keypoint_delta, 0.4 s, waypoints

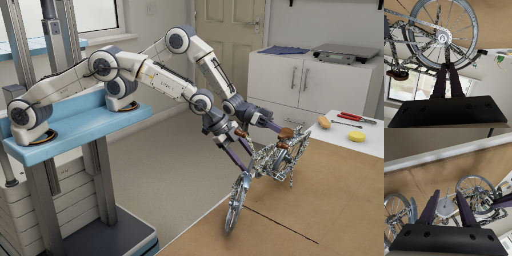R 168 515 856, 60 79 -13, 68 -41 61, 42. L 312 460 924, 71 22 -67, 58 36 73, 8. Camera 623, -1 42 91, 100 2 0

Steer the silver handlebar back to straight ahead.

R442367457515482473486515507 L504513505494498492503503504
